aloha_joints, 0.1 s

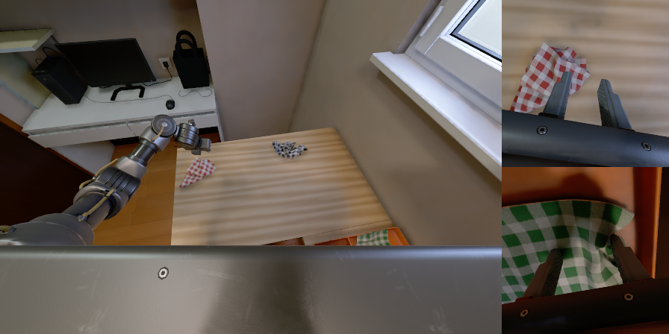R joints 1 0 93 88 15 -88 -29, 46 -593 19, 1 0 -100, -98 -19 -1, 60. L joints 42 23 -37 79 -72 -58 99, 624 231 194, 40 -2 -91, -6 -100 -1, 33. Torso joints 943. Base. Head 0 58. Camera 119 0 844, 53 0 -85, 0 -100 0
[0.726, 0.407, -0.643, 1.379, -1.264, -1.020, 1.735, 0.30, 0.025, -0.007, 1.626, 1.544, 0.254, -1.532, -0.502, 0.54, 0.943, 0.000, 0.000, 0.000, 0.000, 1.014]

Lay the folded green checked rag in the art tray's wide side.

[0.725, 0.408, -0.643, 1.380, -1.264, -1.019, 1.735, 0.30, -0.002, -0.023, 1.575, 1.628, 0.273, -1.602, -0.471, 0.55, 0.943, 0.000, 0.000, 0.000, 0.000, 1.013]
